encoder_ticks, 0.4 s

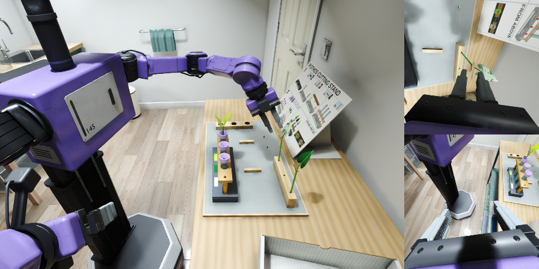R joints 119 93 72 109 96 129 -146, 345 -328 1107, -31 69 -66, 83 54 17, 94. L joints 81 41 106 90 34 95 124, 653 190 1027, 50 -2 -87, 84 26 47, 23. Torso joints 766. Base. Camera 642 -479 1449, -29 77 -57, 95 31 -6
3404,3103,2866,3288,3139,3518,385,94,2969,2520,3259,3078,2433,3123,3457,23,766,0,0,2048

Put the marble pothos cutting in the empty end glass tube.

3404,3103,2866,3288,3139,3518,384,94,2953,2509,3257,3058,2428,3099,3464,23,766,0,0,2048
